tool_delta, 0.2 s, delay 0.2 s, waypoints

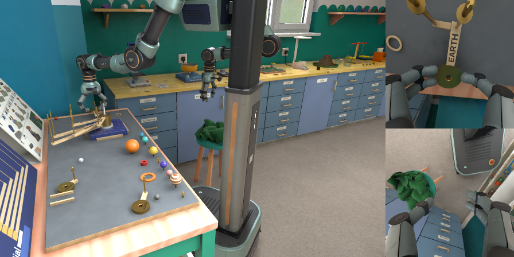R 94 431 1473, 1 100 3, -59 3 -80, 60, tips 0 -39 146, 12 38 146, -12 38 146. L -478 438 1244, 0 100 0, -87 0 -50, 38, tips 0 27 130, 12 -28 131, -12 -29 131. Base. Camera 477, 0 39 92, 100 -1 0

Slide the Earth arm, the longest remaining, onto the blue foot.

R500500500501500500501t500500500i500501500m500501500 L536498470500500437485t500484492i500513494m500514495 B500500500
